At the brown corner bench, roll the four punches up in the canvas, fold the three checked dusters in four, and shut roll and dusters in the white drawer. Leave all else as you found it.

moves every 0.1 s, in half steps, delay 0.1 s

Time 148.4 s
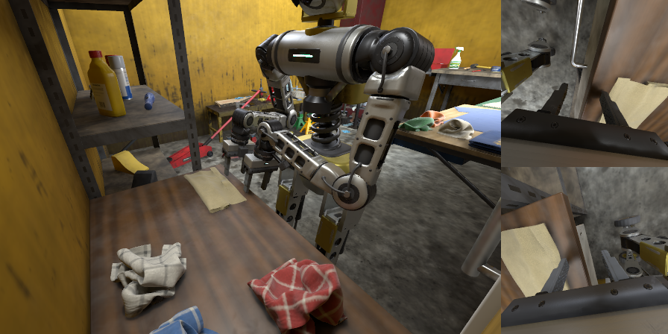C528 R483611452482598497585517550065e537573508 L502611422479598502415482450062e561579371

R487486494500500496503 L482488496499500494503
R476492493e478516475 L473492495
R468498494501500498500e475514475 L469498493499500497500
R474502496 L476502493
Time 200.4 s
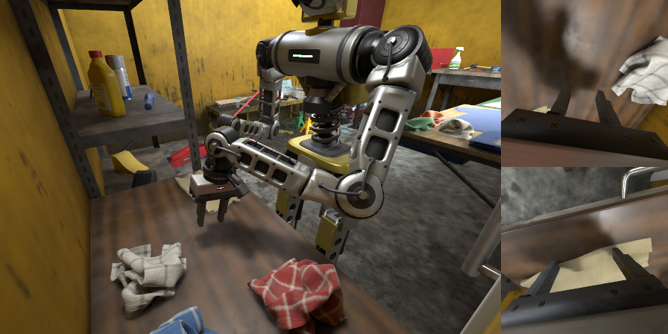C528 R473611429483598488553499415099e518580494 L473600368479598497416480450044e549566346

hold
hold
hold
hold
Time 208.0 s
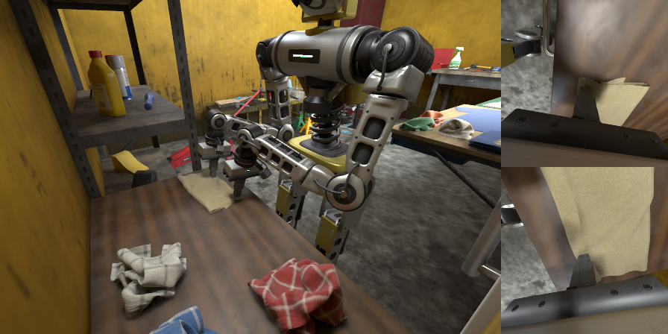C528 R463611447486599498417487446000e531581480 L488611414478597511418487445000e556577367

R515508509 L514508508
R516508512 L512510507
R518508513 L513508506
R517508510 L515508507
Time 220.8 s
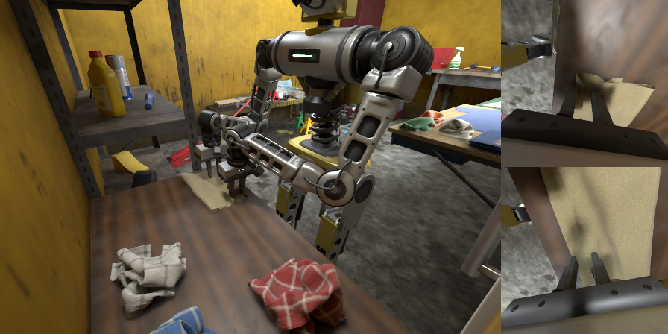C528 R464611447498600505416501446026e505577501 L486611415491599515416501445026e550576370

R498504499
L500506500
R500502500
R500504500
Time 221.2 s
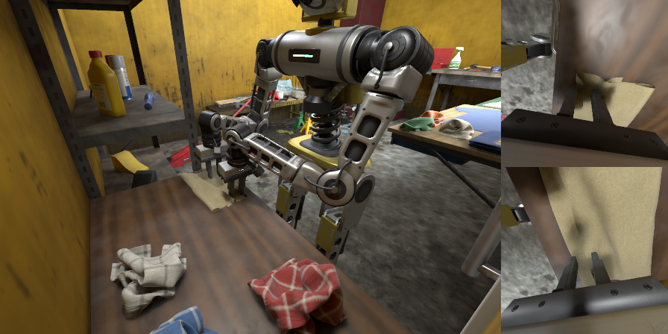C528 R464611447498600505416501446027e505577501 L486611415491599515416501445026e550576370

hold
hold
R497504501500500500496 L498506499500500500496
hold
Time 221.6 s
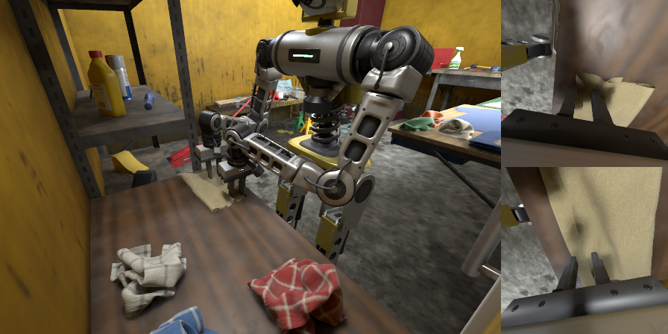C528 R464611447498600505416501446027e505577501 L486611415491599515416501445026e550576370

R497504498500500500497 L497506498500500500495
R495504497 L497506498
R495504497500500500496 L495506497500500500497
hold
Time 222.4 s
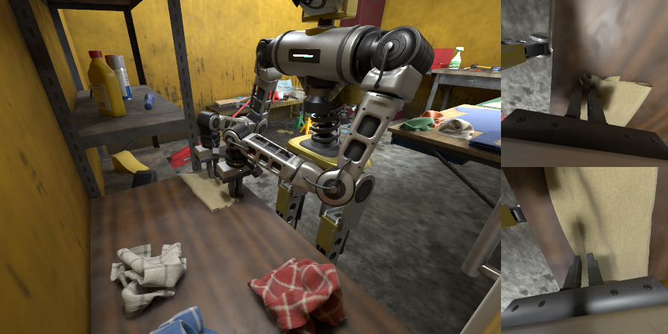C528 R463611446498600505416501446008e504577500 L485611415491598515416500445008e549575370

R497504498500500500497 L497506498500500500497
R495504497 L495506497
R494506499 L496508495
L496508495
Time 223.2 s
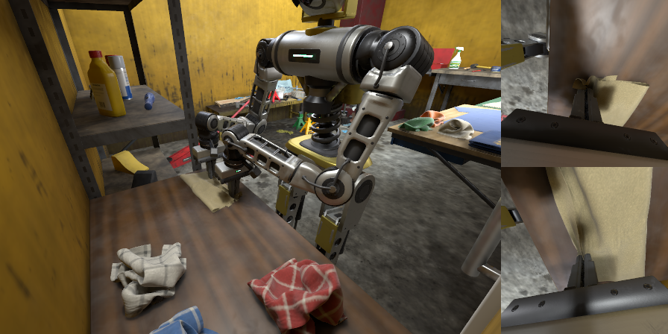C528 R462611445498600505416501445003e503577499 L484611414491598515416501445003e549575370

hold
hold
R500496500497500505500 L498498499496500502500
R498486499494500510500 L497490498493500507500
R496474500491500515500 L497476498491498515500
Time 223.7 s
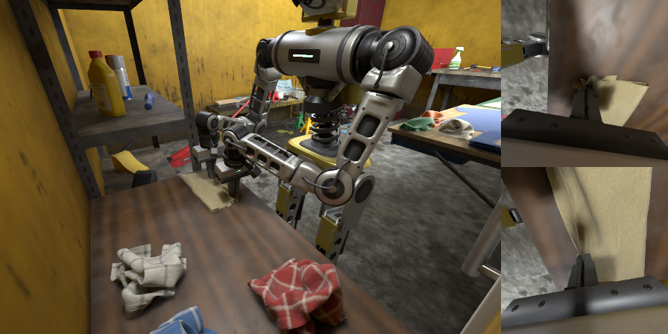C528 R462611445497600504416499445003e504577499 L484611414490599514416500445002e549575370

R497466498488500519500 L497466498487498520500
R495462497487500520500 L497464498487500520500
R493462496487500520500 L493462496487498520500
R488462493488500519500 L488462493487498518500
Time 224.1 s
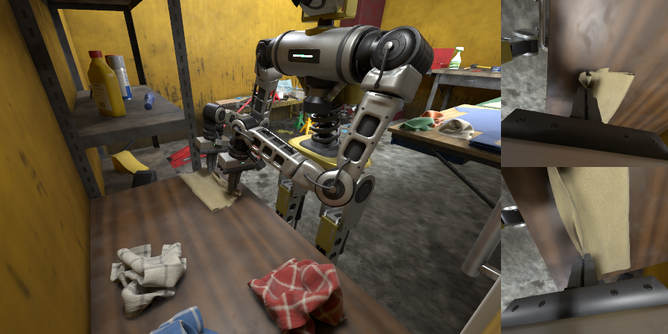C528 R461604445483599496417484446003e507576503 L483604413477597506418484445002e549575368

R484464488490498517500 L483462490488498516500
R479466485490498517500 L478464486490498517500
R476468485490500517500 L476468483490498517500
R476472483491500515500 L476476483492500514500
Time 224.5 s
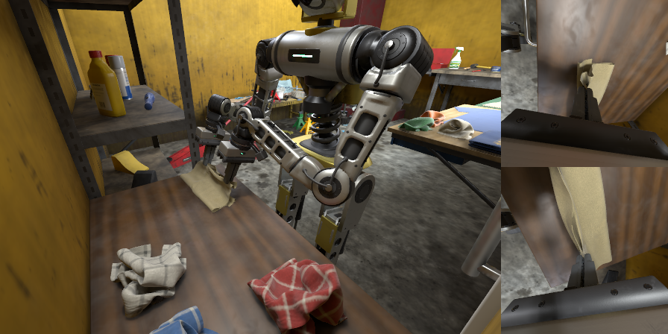C528 R458596442470595487421468448003e507576505 L479596411464593496422468446002e547574367

R476480483494500510500e483500494 L476480483494500510500
R474486482496500507500 L474484482496500507500
R471490482 L472488480498500503500
R470492479499500502500 L468492480498500503500
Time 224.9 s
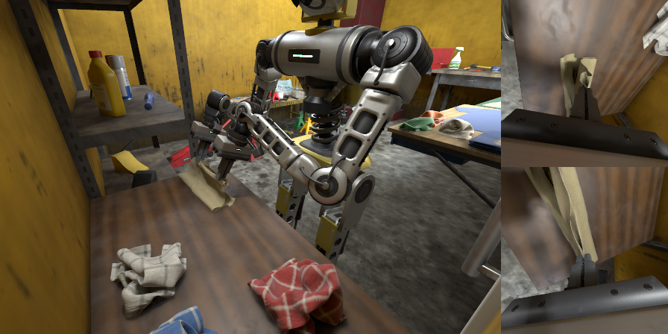C528 R452591438462591482424458450003e504576503 L474591407457590491425459448002e544572365

R469492478498500503500 L468494480
R472496480 L474496482499500502500
R481498486 L481498486
R491498492 L489498491
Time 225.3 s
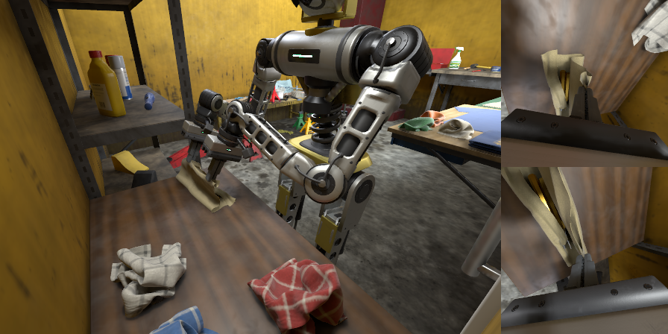C528 R446590434461590481425457450003e499576498 L468590403455589491426457448002e541570363

R497500498
hold
hold
hold
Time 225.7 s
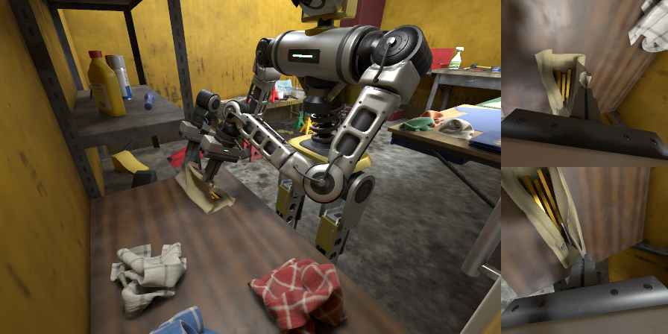C528 R444589433461590481425457450003e498577497 L466589402455589490426457448002e540569363

hold
hold
hold
Re512506491
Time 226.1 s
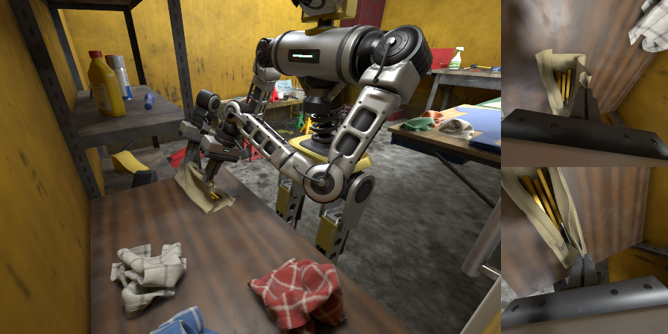C528 R444589433460590481425457450003e498577497 L466589402455589490426457448002e541569363

Re531516472
Re542520458 L500502500
Re543518453
Re541516452
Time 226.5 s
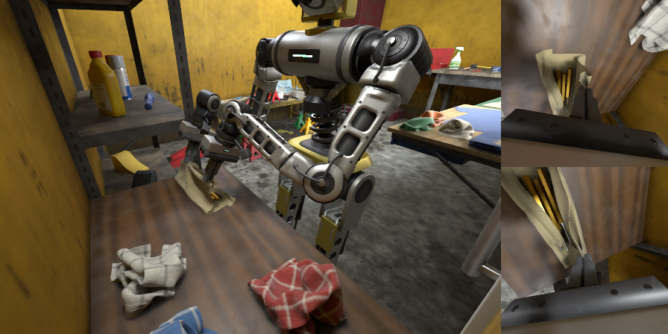C528 R444589433461590481425457450003e505580489 L466590402455589490426457448002e541569363

Re533510462
R500500500500500500500
hold
hold
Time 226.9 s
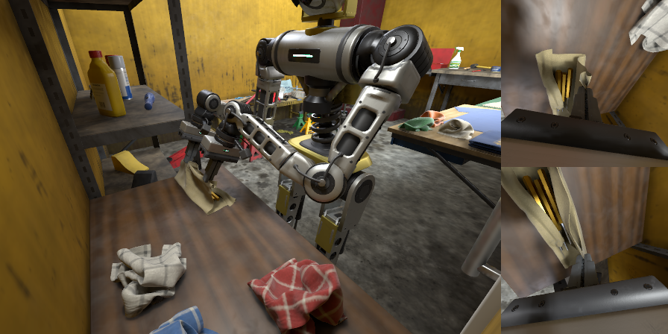C528 R444589433461590481425457450003e510581484 L466590402455589490426457448002e541569363

hold
hold
hold
R491500495 L491500495
R483502490501500498500 L483500490503500499500
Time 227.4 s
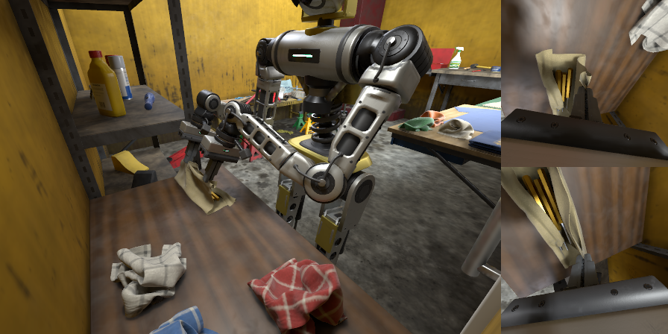C528 R444589433461590481425456450003e509581483 L466590401455589490426457448002e540569363

R476504483503500495500 L474504484505500496500
R469506478504500493500 L469508478506500494500
R465510476504500493500 L467508477508500495500
R467512477504500493500 L467508477508502495500
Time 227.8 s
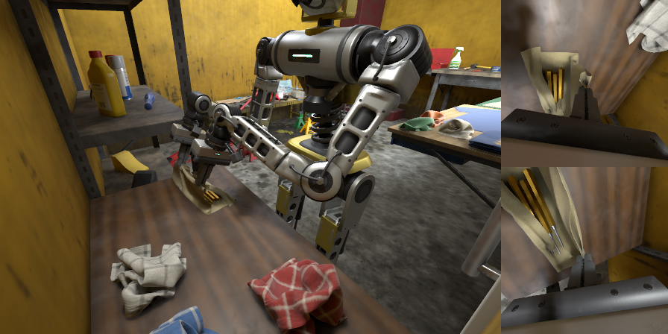C528 R438591429464592483423461449003e504580479 L460591398457590494425461446002e538568362

R469512478504500493500 L469512478508502495500
R469512478504500493500 L469514478508500495500
R470516479504500493500 L470516479506502494500
R472520480505500491500 L472520480507502493500
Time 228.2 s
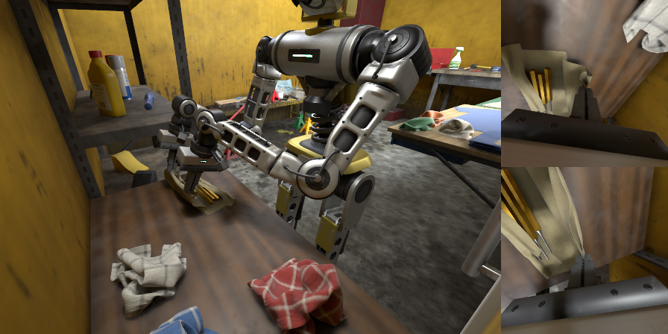C528 R430594424470594487421468448003e495578471 L452594393462592500423468445002e535565361

R472524480506500490500 L472522480509502494500
R472526480505500491500 L474526482509502494500
R476528483505500491500 L476530483509502494500
R478530486506500490500 L477530484510502492500
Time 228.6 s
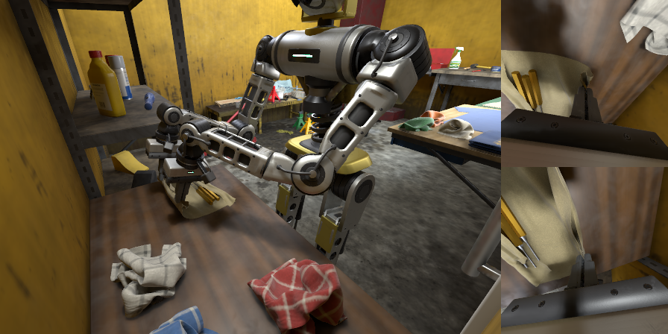C528 R424600419477597491419476446003e489575466 L446600389467594507420476445002e531562361

R480532487506500490500 L479532485508502491500
R481532488506500490500 L481532488508502491500
R486528492506500490500 L488528493508500491500
R491520495504500493500 L491520495506500494500
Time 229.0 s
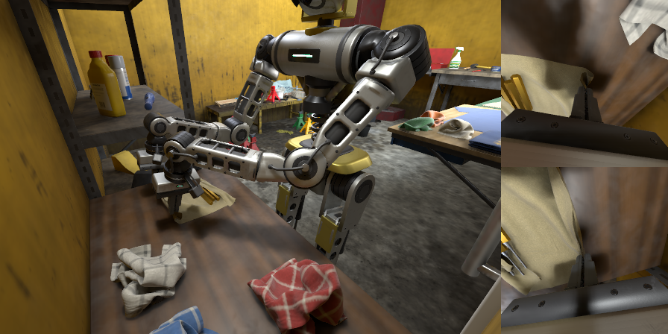C528 R421606417484599496418485446003e485572463 L443606386474596513418485444002e528560363

R497510498 L495510497504500498500
R498504499
hold
hold
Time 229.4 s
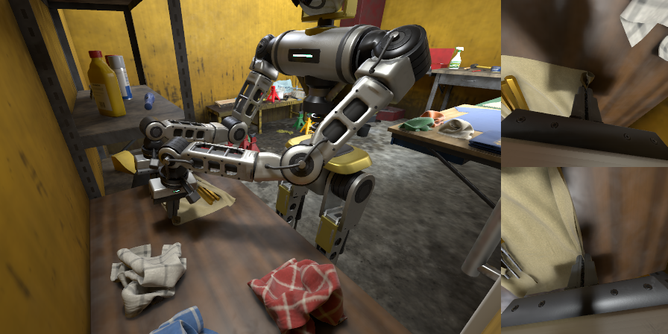C528 R420608417486599497417487445003e483571461 L442608386475596515418488444002e526558364

hold
R497500498502502497512 L498502496501502498512
R495500497503502495528 L495500497502502497528
R495498497 L495498497
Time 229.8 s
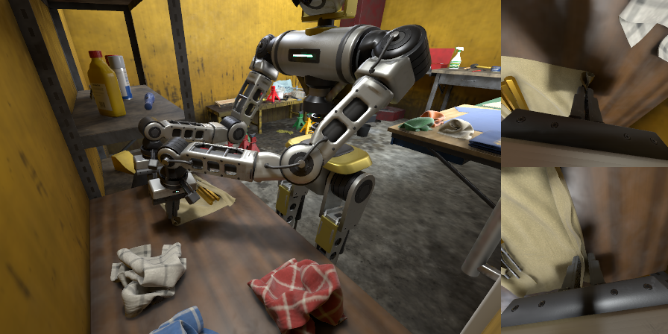C528 R419608416488599498417489446028e482570460 L442608385476596516418489445019e526558364

R497496498501500498517 L497496498500500500516
R498492499 L497494498
R499492497500500500517 L498492499500500500517
R498490499 L500488500
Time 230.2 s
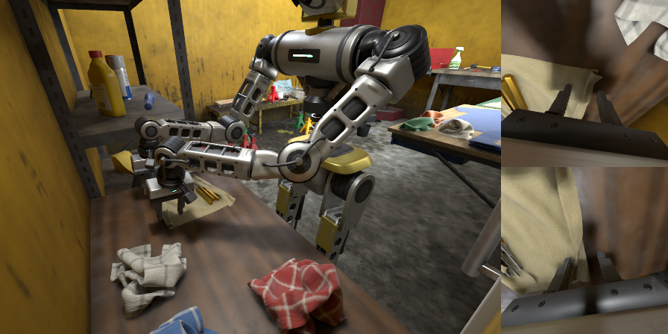C528 R419607416489599499416490446065e481569459 L441607385477596516417489445064e524557364

R500488500 L501488498
R500492500 L498492499
hold
hold
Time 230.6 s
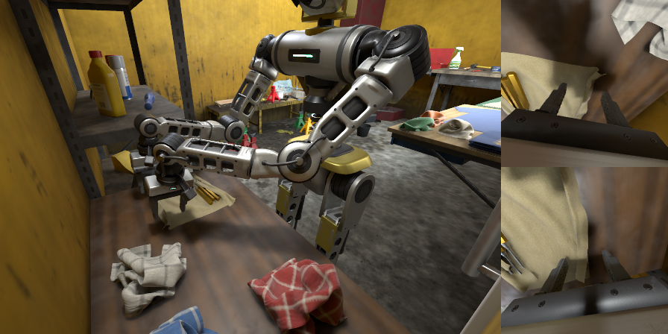C528 R419605416489599499416490446065e480568459 L441605385477596516417489445064e524556363

R500500500
hold
hold
hold
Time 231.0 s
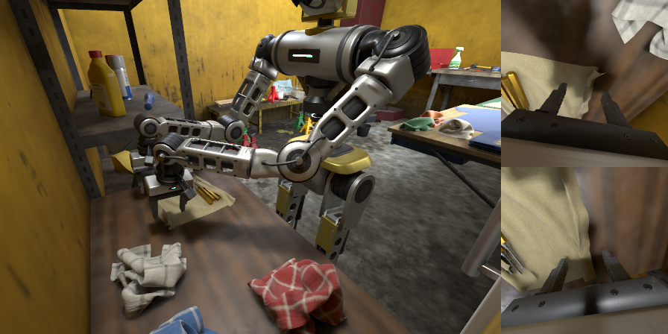C528 R419605416489599499416490446065e480568459 L441605385477596516417489445064e524556363

hold
hold
hold
hold
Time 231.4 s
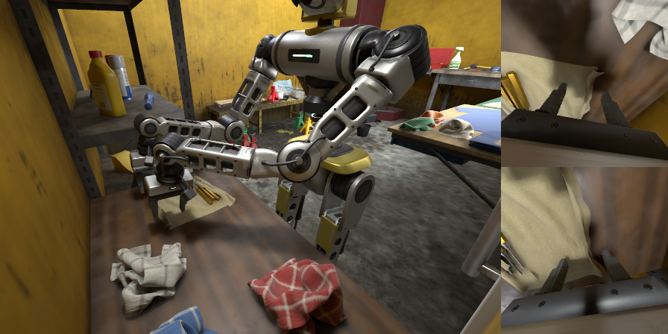C528 R419605416489599499416490446065e480568459 L441605385477596516417489445064e524556363

hold
hold
L498506499503500499493
L497512498504502498485
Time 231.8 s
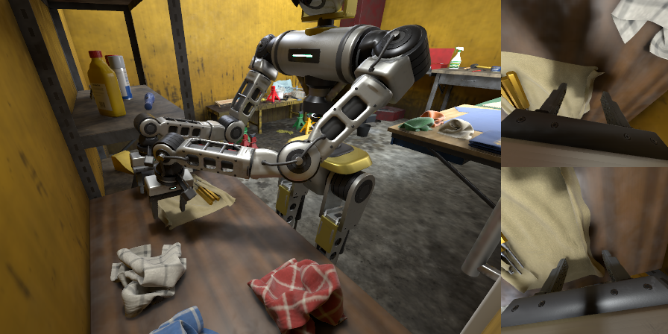C528 R419605416489599499416490446065e480568459 L440606385477596517417490445058e524556364

L496514500505502496500
L497510501507500497484
L498506499506500499500
L500504500504502498500
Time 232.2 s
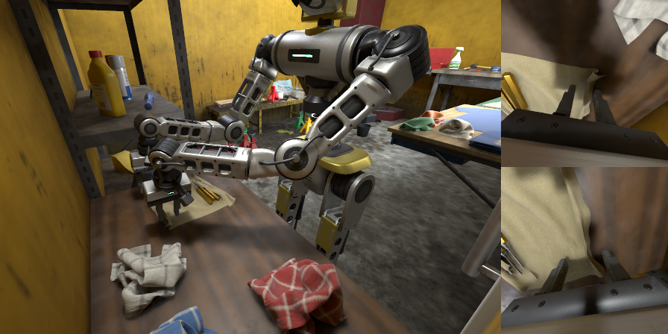C528 R419605416489599499416490446065e480568459 L440608384479596521417494445033e523555364

hold
hold
hold
L500500500500500500467
hold
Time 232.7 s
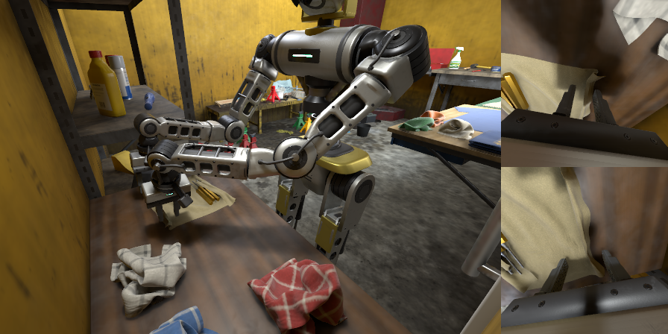C528 R419605416489599499416490446065e480568459 L440608385480596522416495446033e522554365

hold
hold
hold
hold
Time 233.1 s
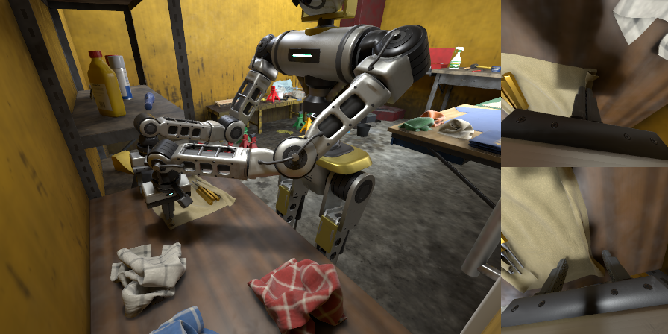C528 R419605416489599499416490446065e480568459 L440608385480596522416495445001e522554365

hold
hold
hold
hold
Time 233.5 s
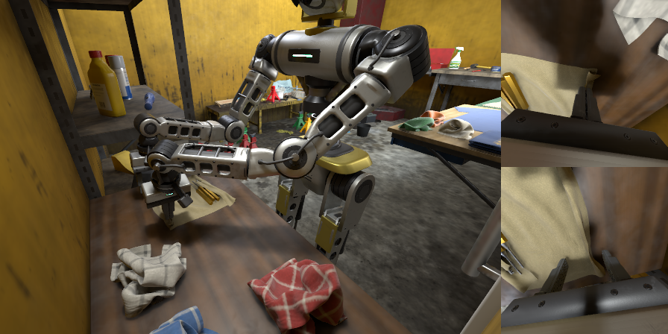C528 R419605416489599499416490446065e480568459 L440608385480596522416495445001e522554365

hold
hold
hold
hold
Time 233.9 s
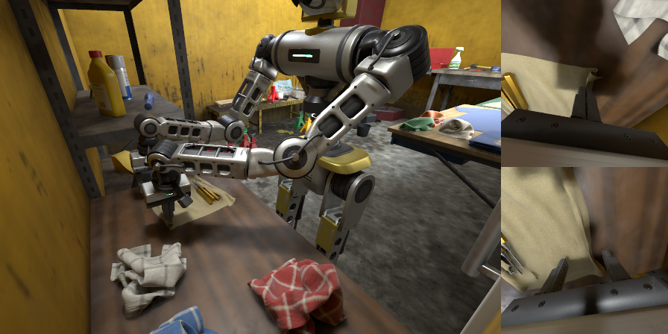C528 R419605416489599499416490446065e480568459 L440608385480596522416495445001e522554365

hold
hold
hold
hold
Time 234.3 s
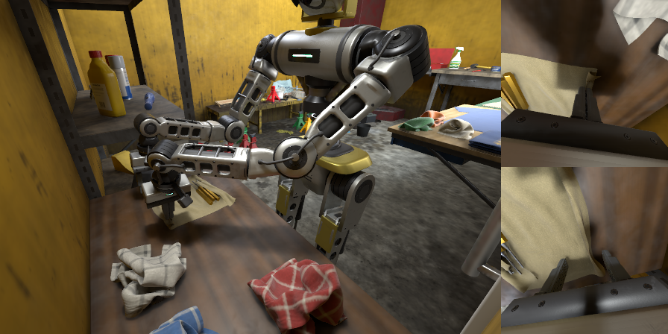C528 R419605416489599499416490446065e480568459 L440608385480596522416495445001e522554365

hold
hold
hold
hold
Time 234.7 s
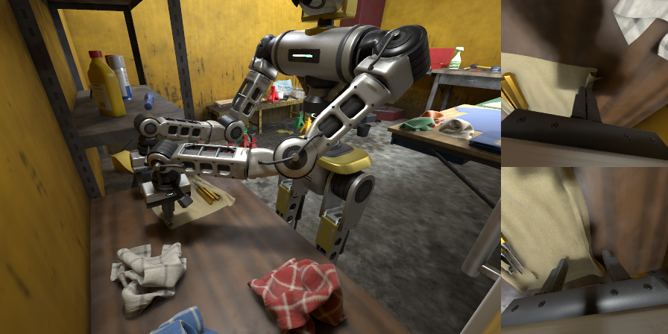C528 R419605416489599499416490446065e480568459 L440608385480596522416495445001e522554365

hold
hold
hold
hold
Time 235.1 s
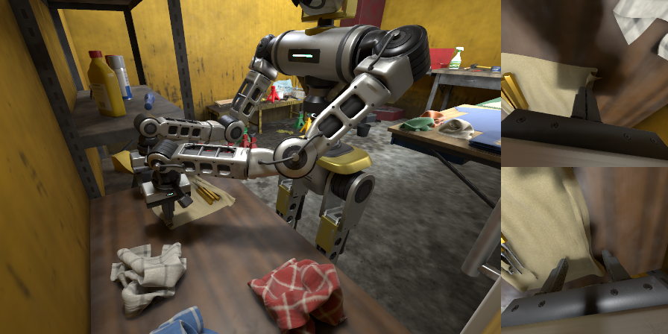C528 R419605416489599499416490446065e480568459 L440608385480596522416495445001e522554365

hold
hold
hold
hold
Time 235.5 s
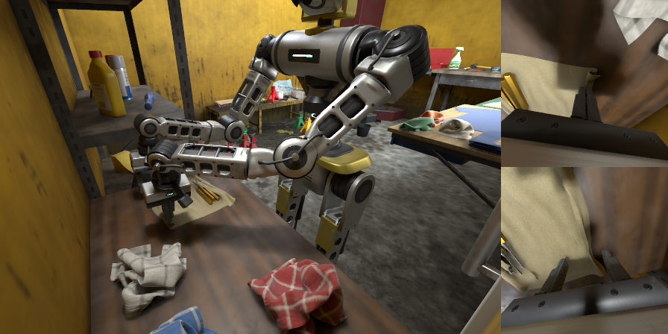C528 R419605416489599499416490446065e480568459 L440608385480596522416495445001e522554365

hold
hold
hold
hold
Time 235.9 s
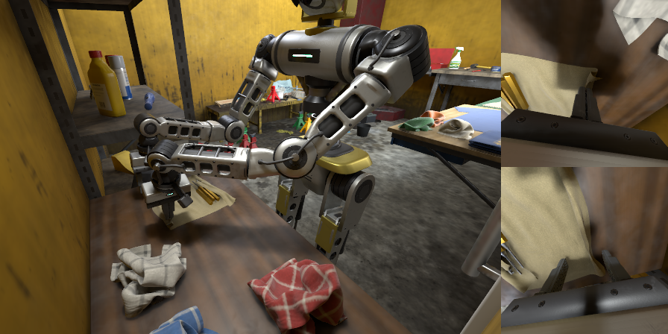C528 R419605416489599499416490446065e480568459 L440608385480596522416495445001e522554365

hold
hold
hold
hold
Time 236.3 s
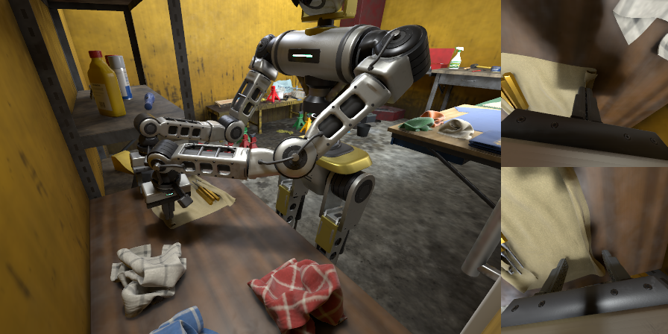C528 R419605416489599499416490446065e480568459 L440608385480596522416495445001e522554365

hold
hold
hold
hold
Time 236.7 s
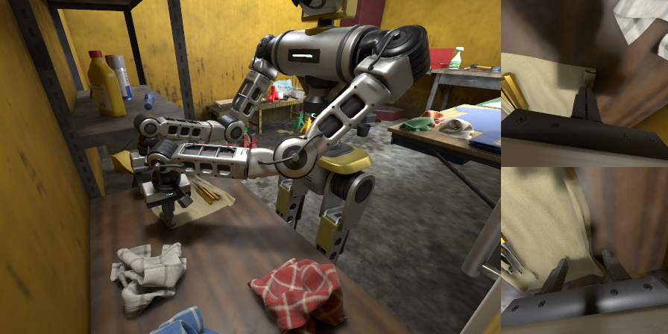C528 R419605416489599499416490446065e480568459 L440608385480596522416495445001e522554365

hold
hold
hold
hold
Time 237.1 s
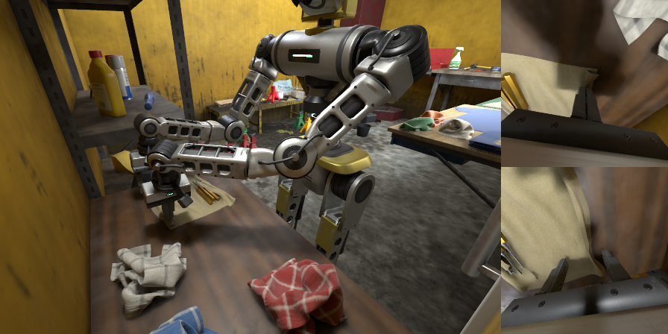C528 R419605416489599499416490446065e480568459 L440608385480596522416495446001e522554365

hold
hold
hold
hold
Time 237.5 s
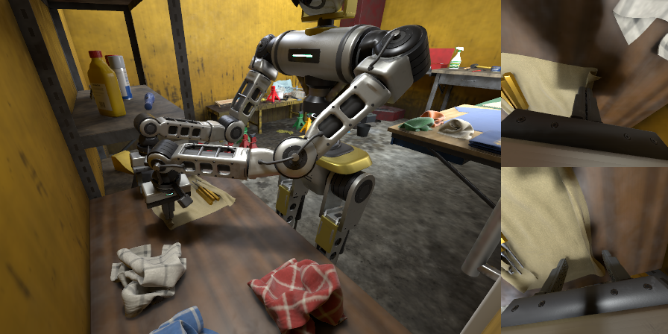C528 R419605416489599499416490446065e480568459 L440608385480596522416495446001e522554365

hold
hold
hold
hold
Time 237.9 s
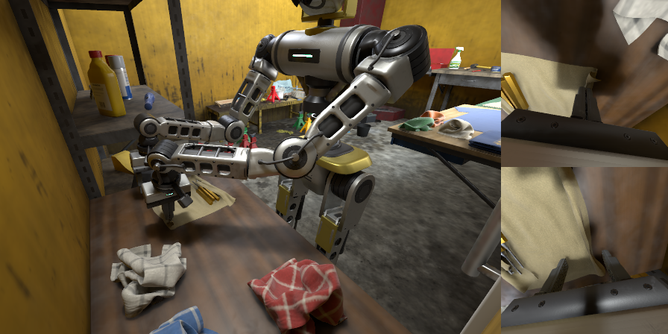C528 R419605416489599499416490446065e480568459 L440608385480596522416495446001e522554365

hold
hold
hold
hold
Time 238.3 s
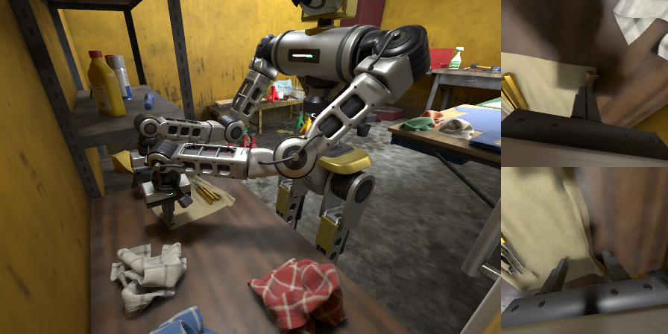C528 R419605416489599499416490446065e480568459 L440608385480596522416495445001e522554365

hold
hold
L497498498499498502500
L491494495498498503500
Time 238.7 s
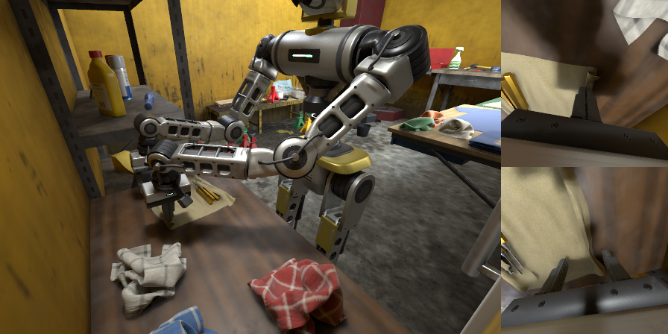C528 R419605416489599499416490446065e480568459 L440608385480596522416495445001e522554365

L488492493496498507500
L485492491496498507500
L486494489496498507500
L484494488496498510500
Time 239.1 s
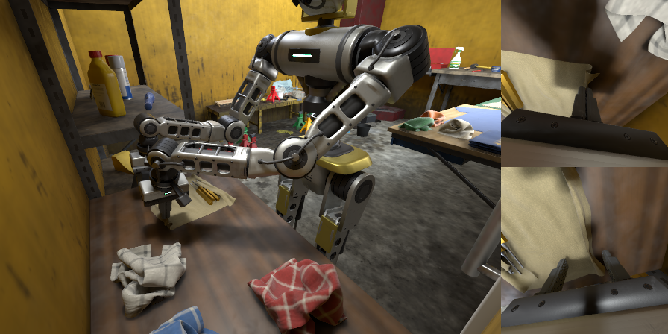C528 R419605416489599499416490446065e480568459 L437607383476595519418490444001e522554364

L484498488495498509500
L485500486495500509500
L484500488495500509500
L485500486496498507500
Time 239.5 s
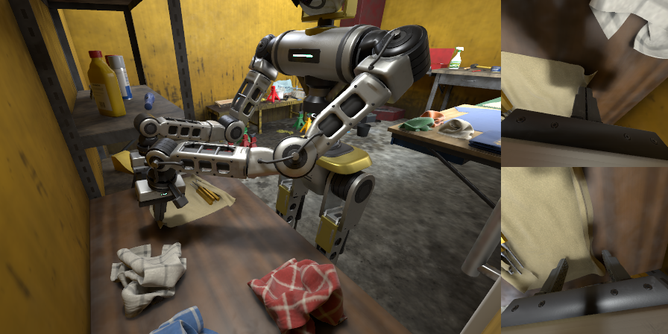C528 R419605416489599499416490446065e480568459 L434606380470594515419483444001e522554364

L488500488496498507500
L491500492
L496500495499500502500
hold
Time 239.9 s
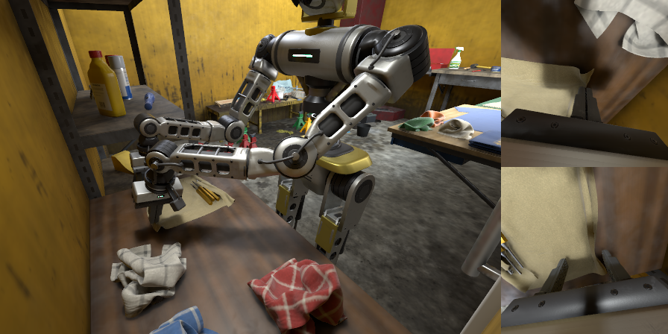C528 R419605416489599499416490446065e480568459 L431606378466593512420478444001e522553363

hold
hold
hold
hold
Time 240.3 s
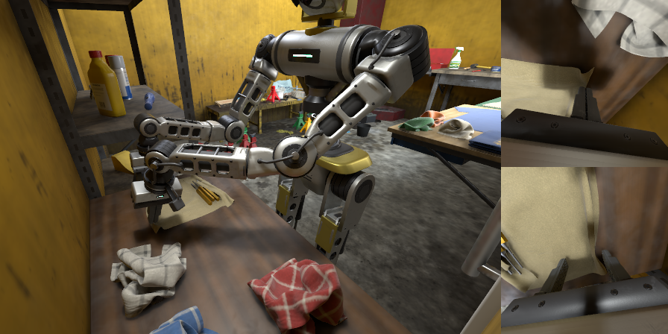C528 R419605416489599499416490446065e480568459 L431606378465593512420478444001e522553363

hold
hold
hold
hold
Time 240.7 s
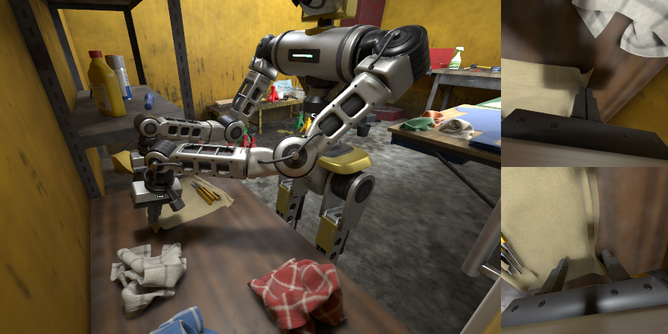C528 R419605416489599499416490446065e480568459 L431606378466593512420478444001e522553363

hold
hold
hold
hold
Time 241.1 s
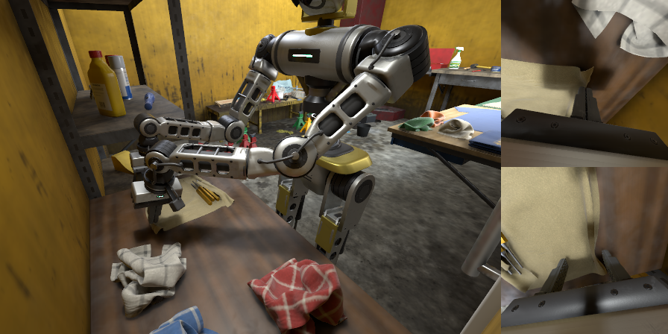C528 R419605416489599499416490446065e480568459 L431606378466593512420478444001e522553363

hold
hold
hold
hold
